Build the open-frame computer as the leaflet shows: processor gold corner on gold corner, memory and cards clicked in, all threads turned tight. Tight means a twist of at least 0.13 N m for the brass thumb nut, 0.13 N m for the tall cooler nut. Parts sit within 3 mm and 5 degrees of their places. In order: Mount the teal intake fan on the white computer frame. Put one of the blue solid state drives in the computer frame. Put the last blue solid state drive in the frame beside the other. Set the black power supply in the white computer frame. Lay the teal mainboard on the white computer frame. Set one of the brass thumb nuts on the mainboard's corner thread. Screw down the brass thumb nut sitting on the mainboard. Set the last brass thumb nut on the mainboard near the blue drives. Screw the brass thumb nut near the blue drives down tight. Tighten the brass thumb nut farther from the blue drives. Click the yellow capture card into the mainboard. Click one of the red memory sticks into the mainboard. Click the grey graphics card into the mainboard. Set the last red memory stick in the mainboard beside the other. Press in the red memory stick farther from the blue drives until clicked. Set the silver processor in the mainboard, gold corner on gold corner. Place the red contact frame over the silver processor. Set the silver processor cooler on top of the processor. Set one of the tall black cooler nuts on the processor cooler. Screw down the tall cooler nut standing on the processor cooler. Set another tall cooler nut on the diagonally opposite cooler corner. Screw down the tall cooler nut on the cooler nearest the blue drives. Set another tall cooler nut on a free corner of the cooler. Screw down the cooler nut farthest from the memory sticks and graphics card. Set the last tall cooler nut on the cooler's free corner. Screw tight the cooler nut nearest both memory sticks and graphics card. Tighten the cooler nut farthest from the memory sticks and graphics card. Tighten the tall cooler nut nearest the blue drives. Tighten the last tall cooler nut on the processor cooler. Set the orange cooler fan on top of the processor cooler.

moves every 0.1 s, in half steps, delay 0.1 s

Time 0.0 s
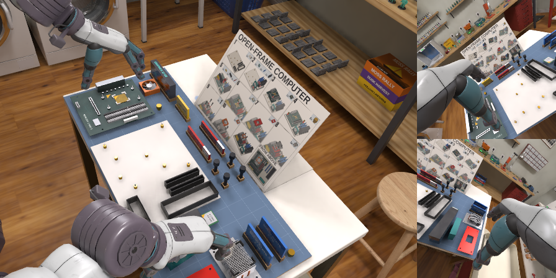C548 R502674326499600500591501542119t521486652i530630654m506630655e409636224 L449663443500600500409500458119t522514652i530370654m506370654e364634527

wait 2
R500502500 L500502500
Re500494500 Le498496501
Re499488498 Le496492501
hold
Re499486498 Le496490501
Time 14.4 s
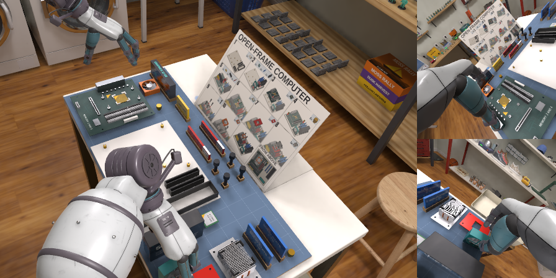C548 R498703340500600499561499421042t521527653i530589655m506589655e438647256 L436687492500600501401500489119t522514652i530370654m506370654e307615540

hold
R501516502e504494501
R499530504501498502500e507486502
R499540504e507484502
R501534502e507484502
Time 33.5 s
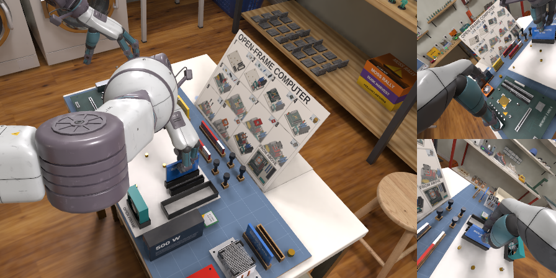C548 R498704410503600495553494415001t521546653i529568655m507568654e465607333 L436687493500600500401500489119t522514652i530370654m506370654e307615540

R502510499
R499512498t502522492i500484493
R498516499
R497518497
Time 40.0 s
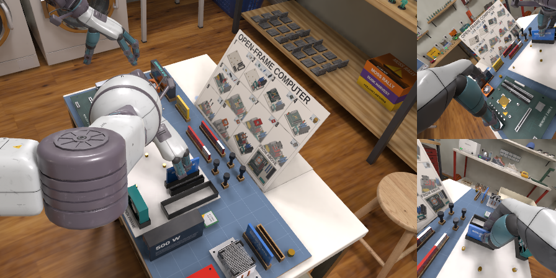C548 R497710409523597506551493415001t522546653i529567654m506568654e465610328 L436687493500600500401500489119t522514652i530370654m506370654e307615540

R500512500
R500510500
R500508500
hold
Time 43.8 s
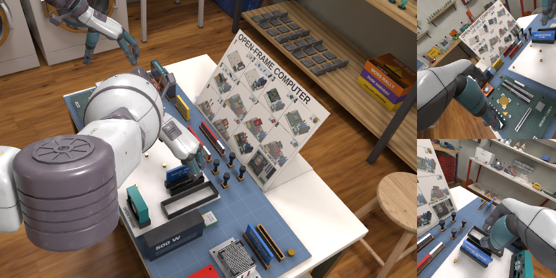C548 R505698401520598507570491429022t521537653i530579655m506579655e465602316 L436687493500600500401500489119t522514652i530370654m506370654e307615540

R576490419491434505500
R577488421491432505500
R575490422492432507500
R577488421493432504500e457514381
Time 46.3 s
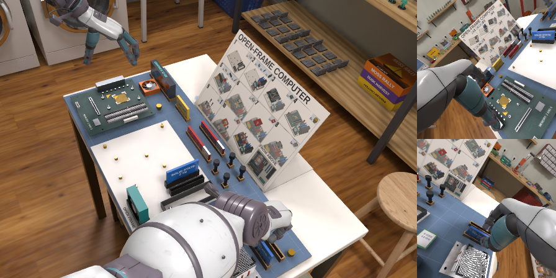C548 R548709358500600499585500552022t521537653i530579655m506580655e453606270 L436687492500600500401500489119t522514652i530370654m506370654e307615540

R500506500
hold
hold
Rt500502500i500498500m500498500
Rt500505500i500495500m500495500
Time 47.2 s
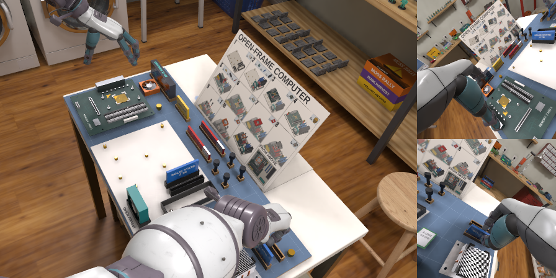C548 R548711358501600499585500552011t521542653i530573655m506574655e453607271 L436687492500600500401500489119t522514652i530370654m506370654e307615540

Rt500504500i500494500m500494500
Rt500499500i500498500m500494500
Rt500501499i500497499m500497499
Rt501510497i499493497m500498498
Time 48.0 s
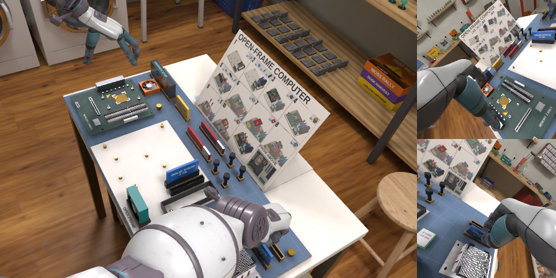C548 R548711358501600499585500552001t521546653i529567655m506568654e453607271 L436687492500600500401500489119t522514652i530370654m506370654e307615540

Rt502522492
Ri498484493
hold
R500498500
R500486500
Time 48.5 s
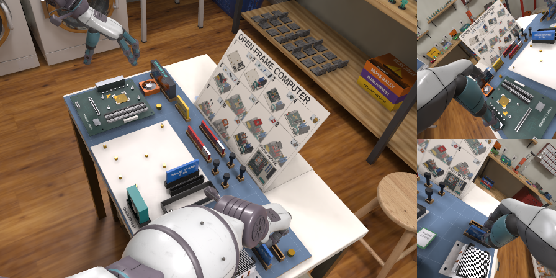C548 R549711358501600499585500552001t521546653i529567655m506568654e453607271 L436687492500600500401500489119t522514652i530370654m506370654e307615540

R498470501
R493446506500506500500
R485432513500514500500
R470436532500530500500e493478492
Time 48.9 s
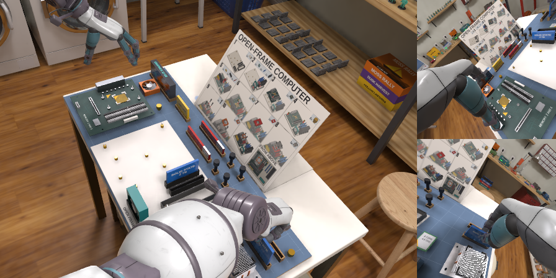C548 R547701359501600499588499548001t521546653i529567655m506568654e451603268 L436687492500600500401500489119t522514652i530370654m506370654e307615540

R453454547500544500500e501492502
R441468563500556500500e512512519
R435472571500566500500e523510541
R432476574498570501500
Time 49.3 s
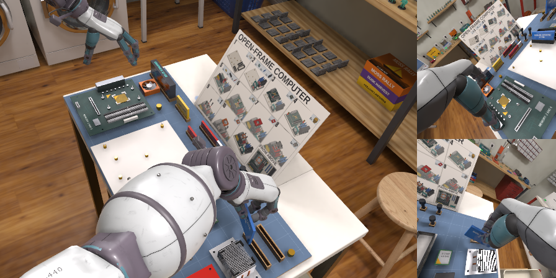C548 R537693369501600500599499517001t521546653i529567655m506568654e452603269 L436687492500600500401500489119t522514652i530370654m506370654e307615540

R430476575498570501500
R428476575498570501500
R426478576497570503500
R426478576497568503500e535476625
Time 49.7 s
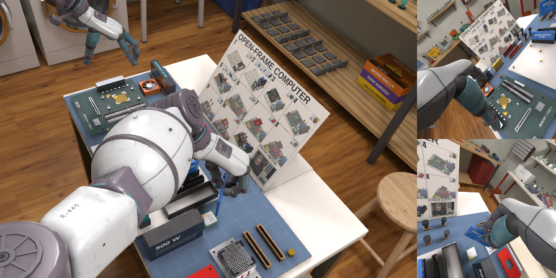C548 R522688384502600501594499466001t521546653i529567655m506568654e458602284 L436687492500600500401500489119t522514652i530370654m506370654e307615540

R430478575497568503500e529474627
R435478569497566503500e522488619
R437492562497560503500e516494612
R454510549499546502500e509486593
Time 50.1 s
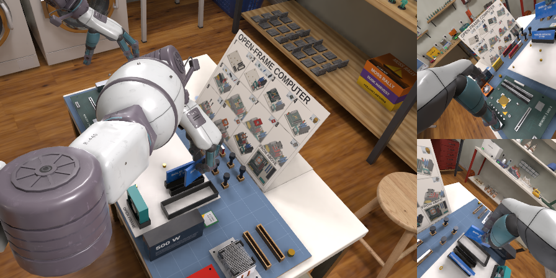C548 R508684398501600500567499426001t521546653i529567655m506568654e464599308 L436688493500600500401500489119t522514652i530370654m506370654e307615540

R468538532499530502500e506504569
R484566517499516502500e506532542
R496580507e505544526
R500572500e504538513
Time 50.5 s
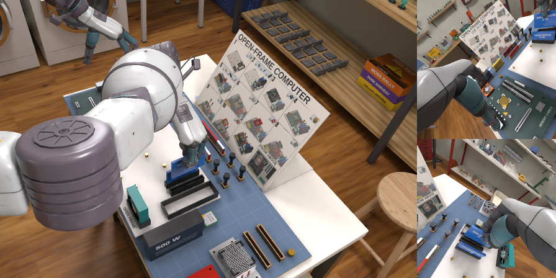C548 R502695404501600499551499414001t521546653i529567655m506568654e465603323 L435687492500600500401500489119t522514652i530370654m506370654e307615540

R500542500e501518512
R498520501e500506508
R498506501500500500500e501504502
hold
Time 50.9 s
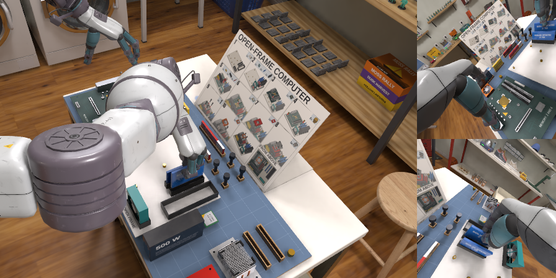C548 R502701404501600499552499414001t521546653i529567655m506568654e465605325 L436687492500600501401500489119t522514652i530370654m506370654e307615540

hold
hold
hold
hold
hold
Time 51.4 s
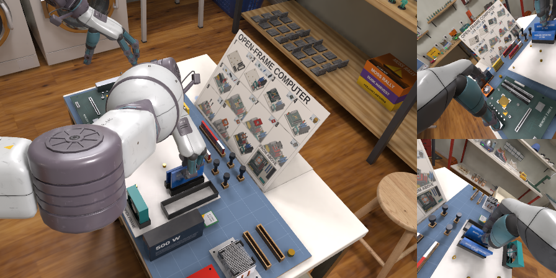C548 R502701404500600499552499414001t521546653i529567655m506568654e465605324 L436687492500600500401500489119t522514652i530370654m506370654e307615540

R500502500494500495500
R500506500491498490500
R500508500491498492500
R500510500
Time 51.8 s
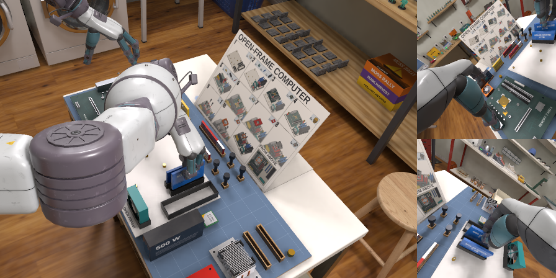C548 R502702404505600495552494415001t521546653i529567655m506568654e465605326 L436687492500600500401500489119t522514652i530370654m506370654e307615540

R500512500
R499512498
R499514498
R500518500
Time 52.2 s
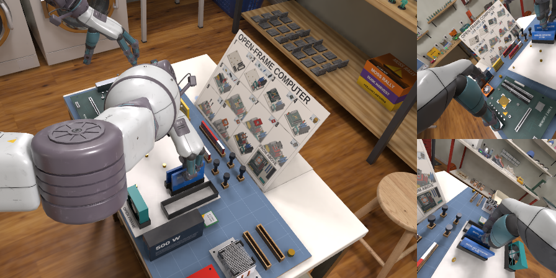C548 R502703404505600494552492415001t521546653i529567655m506568654e465606328 L435687492500600501401500489119t522514652i530370654m506370654e307615540

R500522500500500500500
R499528498
R501532498
R503500497
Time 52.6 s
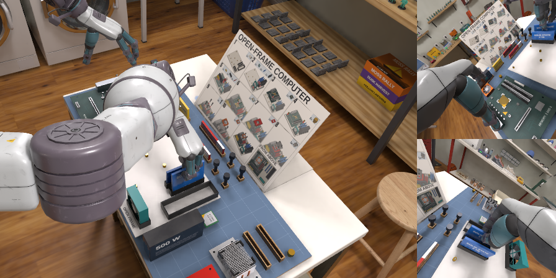C548 R502705404506600494552492415001t521546653i529567654m506568654e465607328 L435687492500600500401500489119t522514652i530370654m506370654e307615540

hold
hold
R498502501
hold
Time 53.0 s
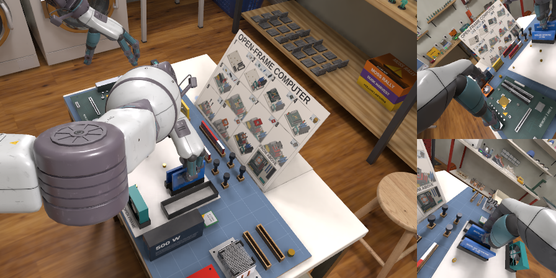C548 R502704404505600494552492415001t521546653i529567655m506568654e465607328 L436687492500600500401500489119t522514652i530370654m506370654e307615540

hold
R499502498 L500502500
R499506498
R499510498
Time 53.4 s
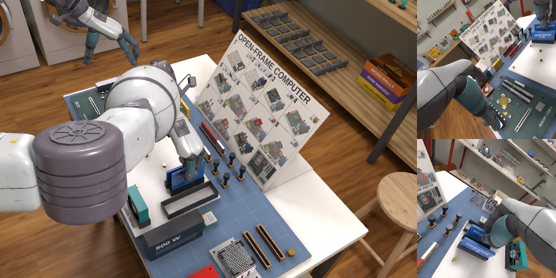C548 R502704404505600494552492415001t521546653i529567655m506568654e465607328 L436687492500600500401500489119t522514652i530370654m506370654e307615540

R500510500
R498510501
R500516500
R500520500
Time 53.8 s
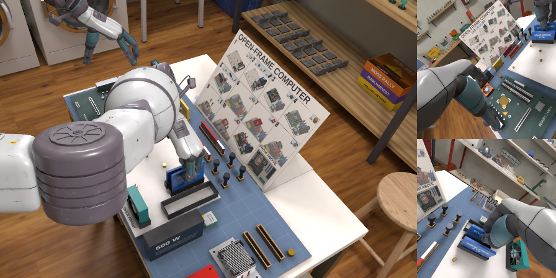C548 R502705404506600494552492415001t521546653i529567654m506568654e465607328 L435687492500600501401500489119t522514652i530370654m506370654e307615540

R499524498
R501528498
R504502499
R502496499
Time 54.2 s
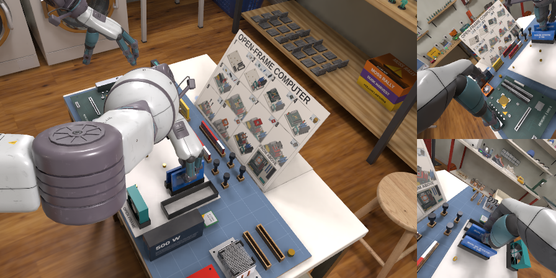C548 R502706404506600494552492415001t521546653i529567654m506568654e465608328 L435688492500600500401500489119t522514652i530370654m506370654e307615540

R502498499
hold
hold
hold
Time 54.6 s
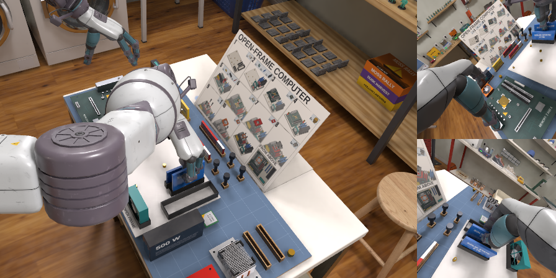C548 R502706404505600494552492415001t521546653i529567654m506568654e465608328 L436687492500600500401500489119t522514652i530370654m506370654e307615540

R499502498
R499506498
hold
hold
